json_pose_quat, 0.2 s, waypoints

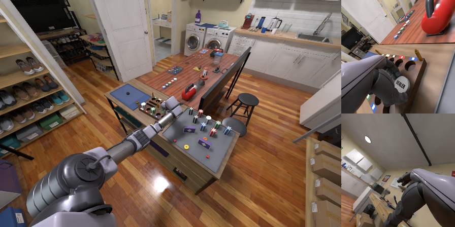R 318 -250 189, 88 0 -47, 47 0 88, 96, tips 15 -12 123, 26 105 124, 5 106 125, -16 106 122, -40 102 103. L 521 640 53, 0 0 -100, -17 -99 0, 45, tips 15 -17 124, 23 -77 125, 5 -76 126, -12 -43 56, -28 -40 51. Base. Head 59 48. Camera 200 68 759, 34 57 -75, 86 -51 0
{"right": {"position": [0.318, -0.250, 0.189], "rotation": [0.363, 0.607, 0.606, 0.363], "gripper": 0.096, "thumb": [0.015, -0.012, 0.123], "index": [0.026, 0.105, 0.124], "middle": [0.005, 0.106, 0.125], "ring": [-0.016, 0.106, 0.122], "little": [-0.040, 0.102, 0.103]}, "left": {"position": [0.521, 0.640, 0.053], "rotation": [0.001, -0.996, 0.084, 0.000], "gripper": 0.045, "thumb": [0.015, -0.017, 0.124], "index": [0.023, -0.077, 0.125], "middle": [0.005, -0.076, 0.126], "ring": [-0.012, -0.043, 0.056], "little": [-0.028, -0.040, 0.051]}, "base": [0.000, 0.000, 0.000], "head": [1.034, 0.841]}

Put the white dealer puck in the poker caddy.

{"left": {"gripper": 0.054, "thumb": [0.015, -0.012, 0.124], "index": [0.023, -0.082, 0.125], "middle": [0.005, -0.082, 0.126], "ring": [-0.012, -0.041, 0.060], "little": [-0.028, -0.038, 0.054]}, "head": [1.031, 0.841]}
